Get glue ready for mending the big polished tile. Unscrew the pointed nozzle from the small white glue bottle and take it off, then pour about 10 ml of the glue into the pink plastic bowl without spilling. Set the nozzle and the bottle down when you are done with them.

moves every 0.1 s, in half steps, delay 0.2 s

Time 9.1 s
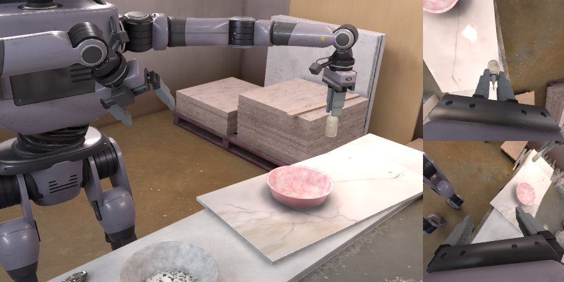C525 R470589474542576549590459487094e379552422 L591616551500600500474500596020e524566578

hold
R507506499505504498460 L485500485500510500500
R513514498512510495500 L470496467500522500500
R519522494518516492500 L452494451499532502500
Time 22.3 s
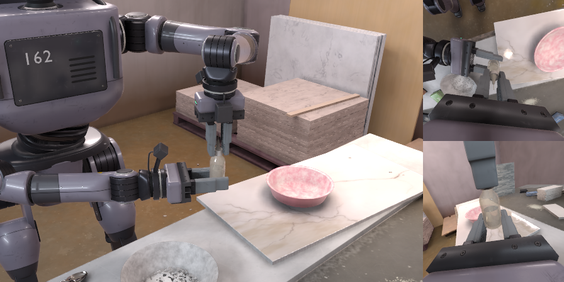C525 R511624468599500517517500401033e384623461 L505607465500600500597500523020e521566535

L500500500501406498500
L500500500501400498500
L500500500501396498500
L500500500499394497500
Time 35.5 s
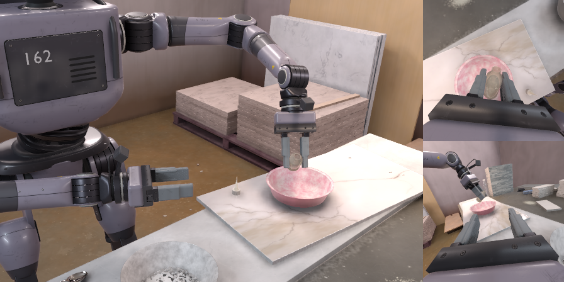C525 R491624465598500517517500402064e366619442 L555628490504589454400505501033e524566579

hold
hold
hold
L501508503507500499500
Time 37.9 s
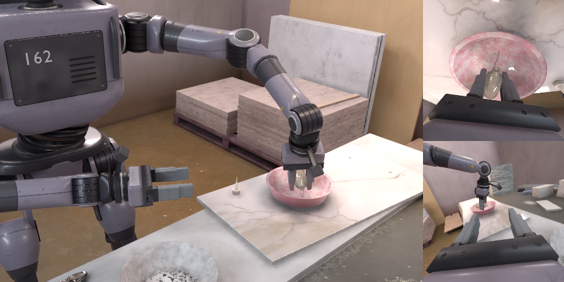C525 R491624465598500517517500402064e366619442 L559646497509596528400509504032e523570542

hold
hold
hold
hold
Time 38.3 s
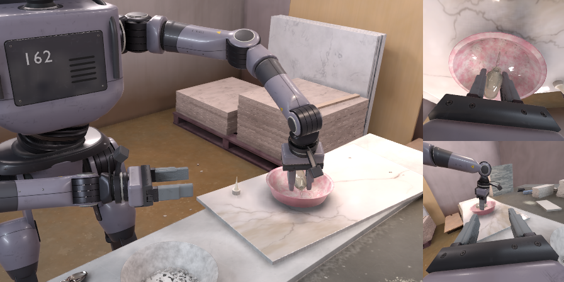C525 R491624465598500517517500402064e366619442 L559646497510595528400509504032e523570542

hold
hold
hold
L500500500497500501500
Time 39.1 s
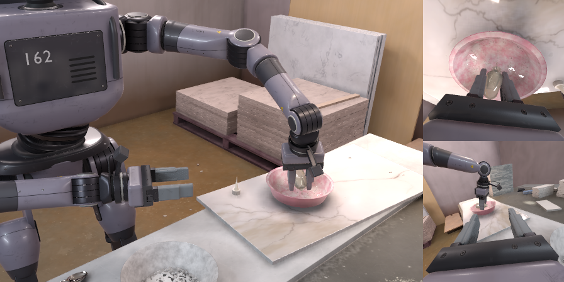C525 R491624465598500517517500402064e366619442 L559646497509596525400508504032e524569544

L501484494467500502500
L501472494462500502500
L501464494462500502500
L502458496462500502500
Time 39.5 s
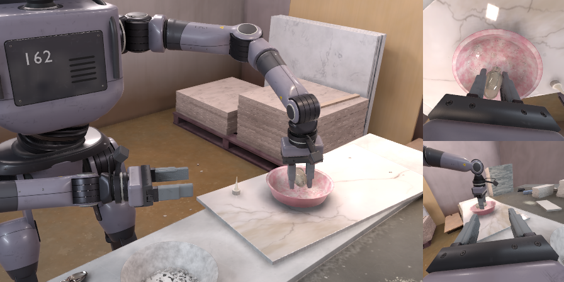C525 R491624465598500517517500402064e366619442 L559644496509599508400508502032e526568554

L504460500462502502500
L510462508461502504500
L511468513461502504500
L511472517461502504500
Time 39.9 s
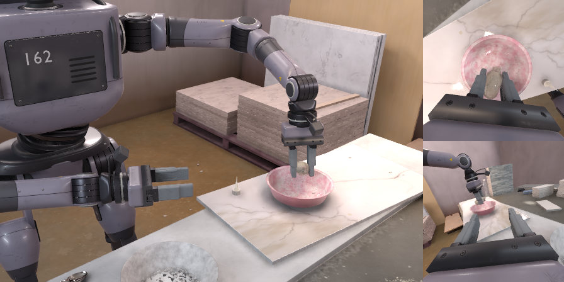C525 R491624465598500517517500402064e366619442 L559634495507597476400507501032e525566574

L513476523461504504500
L514480533461504504500
L515484540461504504500
L515488552461504504500
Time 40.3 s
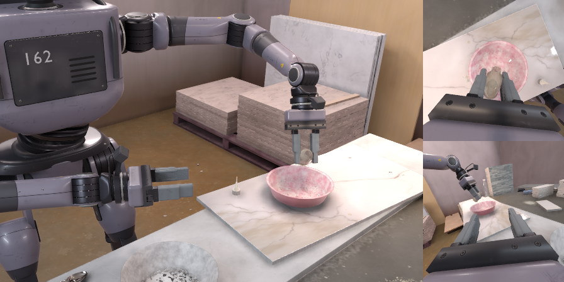C525 R491624465598500517517500402064e366619442 L562628499503586450400504501032e521566588

L516492559463504505500
L515496561461504504500
L516500559461504504500
L512508552461504504500
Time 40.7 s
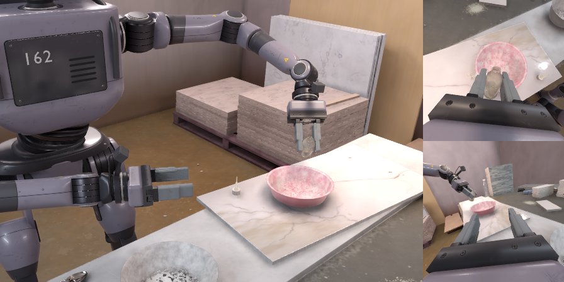C525 R491624465598500517517500402064e366619442 L565626511499569428400502503032e516566599

L511518542460504503500
L508532532461504501500
L505540523463502500500
L505542516470502501500
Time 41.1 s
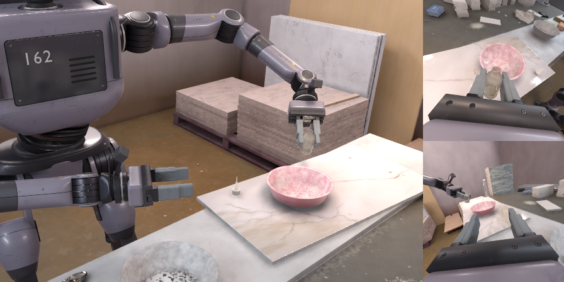C525 R491624465598500517517500402064e366619442 L568629521496550413400500505032e515567600

L503538511477502501500e517542452
L501532507484500500500
L501522503
L499514502
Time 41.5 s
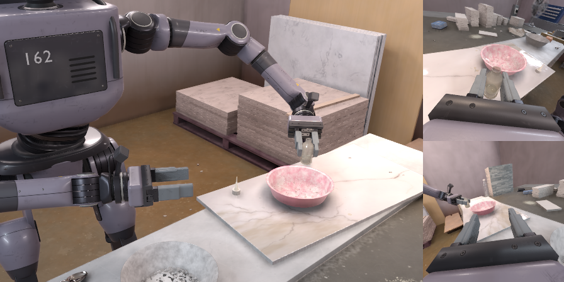C525 R491624465598500517517500402064e366619442 L569638525493530405400499507032e519575592

L500504500500500500500
hold
hold
hold
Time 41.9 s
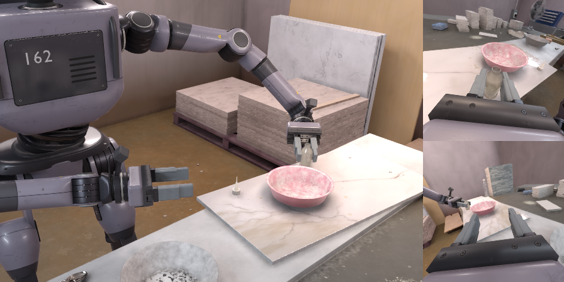C525 R491624465598500517517500402064e366619442 L569641526494526404400500506032e519578589

L501504498
L503508499500502500500
L501510498
L500508500
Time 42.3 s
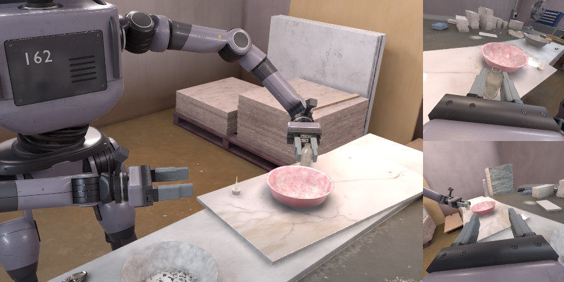C525 R491624465598500517517500402064e366619443 L569642526494526404400500506032e520579588

L500508500
L500510500
L500510500
L500500500
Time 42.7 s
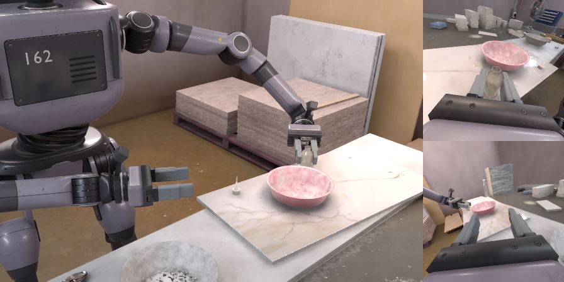C525 R491624465598500517517500402064e366619443 L569643526493526404400500507033e520581586

hold
hold
hold
hold
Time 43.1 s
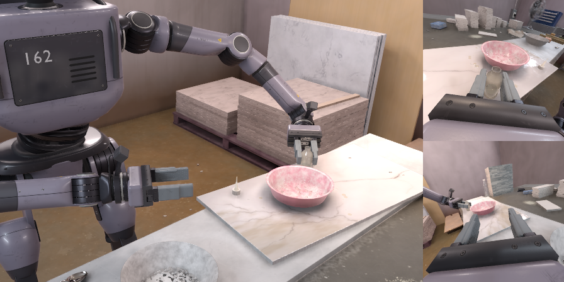C525 R491625465598500517517500402064e366619443 L569643525493526404400500507032e520581587

hold
hold
L500500500500500500527
hold
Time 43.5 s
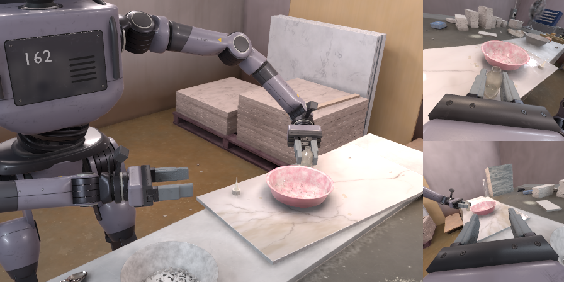C525 R491624465598500517517500402064e366619443 L569643526493526404400500507032e520581587

hold
hold
hold
hold
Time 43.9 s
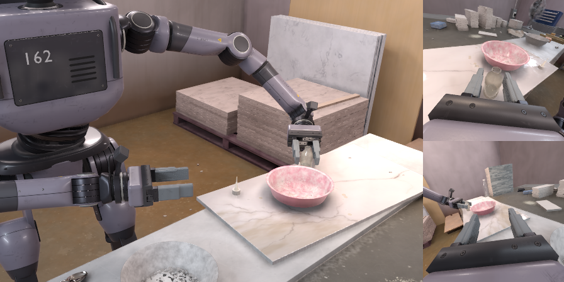C525 R491624465598500517517500402064e366619443 L569643526493526404400500507059e520581587

hold
hold
L500496504500500500534
L500486512
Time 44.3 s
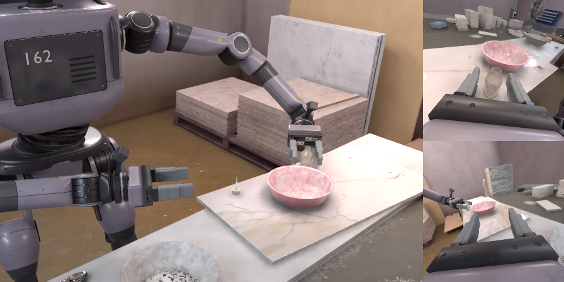C525 R491624465598500517517500402064e366619442 L569643526493526404400500507059e520581587

L501474519
L502462526
L503448531
L503436536
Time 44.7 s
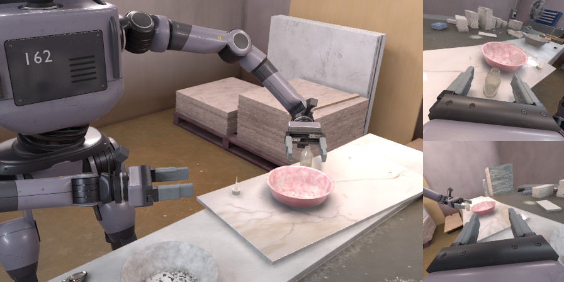C525 R491624465598500517517500402064e366619443 L569640528493526404400500507094e519578589

L503426536
L502424533
L502430529
L502440522
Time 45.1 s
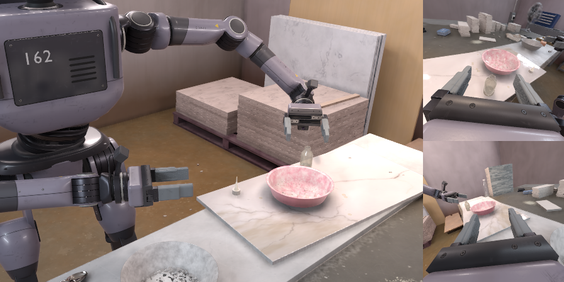C525 R491624465598500517517500402064e366619443 L570625536493526404400500507093e515568600

L501458514
L501480507
hold
hold
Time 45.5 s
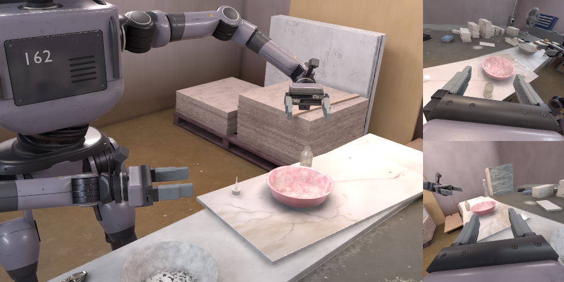C525 R491624465598500517517500402064e366619443 L570614540493526404400500507093e512564605

hold
hold
hold
hold
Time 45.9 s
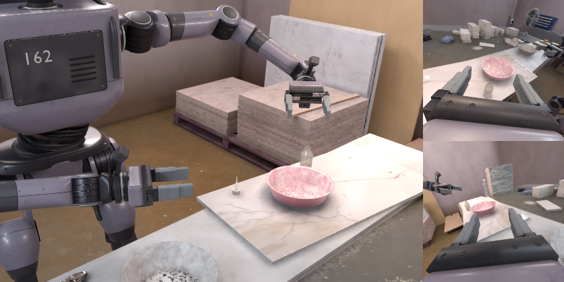C525 R491624465598500517517500402064e366619443 L570614540493526404400500507093e512565605

hold
hold
hold
hold
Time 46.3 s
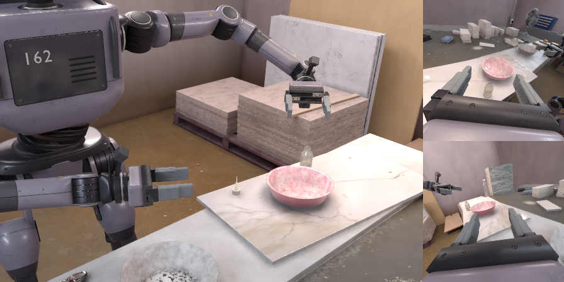C525 R491624465598500517517500402064e366619443 L570614540493526404400500507093e512565605

hold
hold
hold
hold
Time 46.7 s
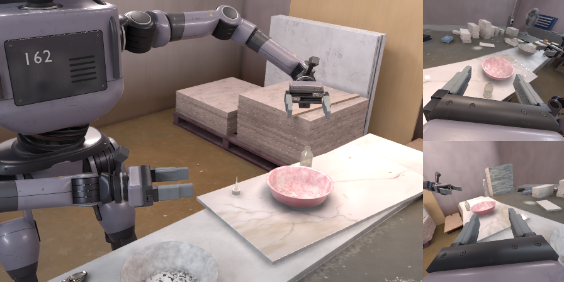C525 R491624465598500517517500402064e366619442 L570614540493526404400500507093e512565605

hold
hold
hold
hold
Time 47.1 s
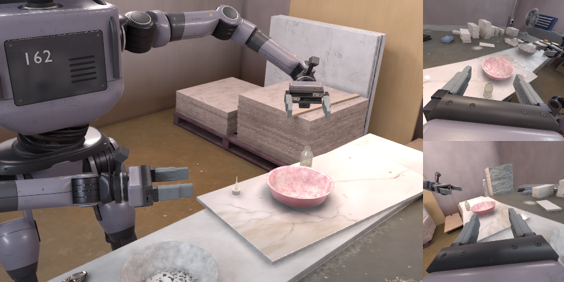C525 R491624465598500517517500402064e366619443 L570614540493526404400500507093e512565605

hold
hold
hold
hold
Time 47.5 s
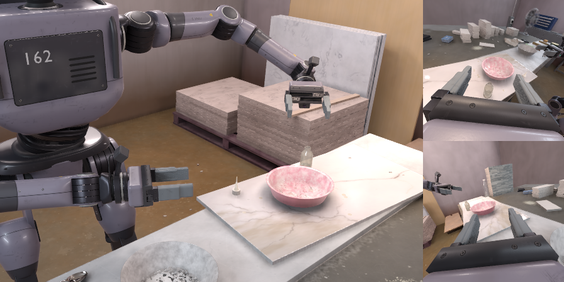C525 R491624465598500517517500402064e366619443 L570614540493526404400500507093e512565605

done
